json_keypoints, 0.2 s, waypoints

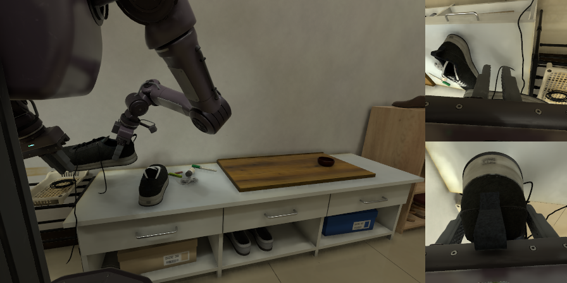R 489 -74 568, 24 42 -88, -97 0 -26, 81. L 291 27 583, 32 -34 -89, 25 93 -27, 16. Base. Camera -331 -235 808, 93 -25 -25, -25 -97 2
{"right": {"points": [460.5, -124.6, 673.3, 537.7, -74.0, 581.5, 440.0, -74.0, 555.1]}, "left": {"points": [253.1, 67.4, 688.9, 295.8, 43.4, 577.9, 286.9, 10.0, 587.5]}, "base": [0.0, 0.0, 0.000]}

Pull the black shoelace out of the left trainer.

{"right": {"points": [460.5, -125.9, 673.8, 533.0, -74.4, 581.2, 444.8, -74.2, 557.3]}, "left": {"points": [285.2, 66.3, 722.0, 325.5, 42.5, 610.1, 317.2, 9.1, 619.9]}, "base": [-0.1, -0.2, 0.000]}
